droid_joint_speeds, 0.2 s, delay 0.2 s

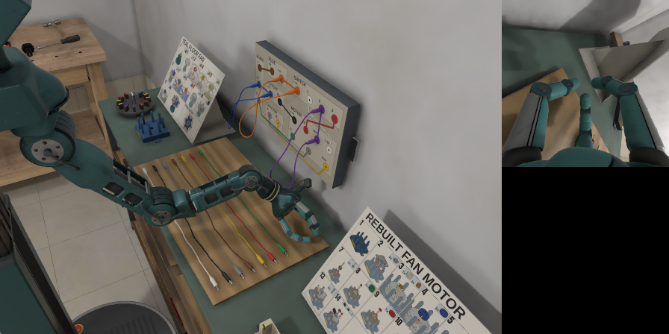R joints 11 31 76 -22 -56 107, 647 -267 908, 23 -90 -36, -79 -39 47, 23, tips 0 -20 153, 17 10 152, -17 10 152. Torso joints 624. Base. Camera 121 -834 1766, 38 67 -63, 88 -48 2

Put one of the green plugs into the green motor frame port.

[0.21, -0.08, 0.56, 0.58, -0.72, -0.08, 0.84, 0.000, 0.000, 0.000, 0.000, 0.000, 0.000, 0.000, 0.000, 0.000, 0.000, 0.000, 0.000, 0.00]
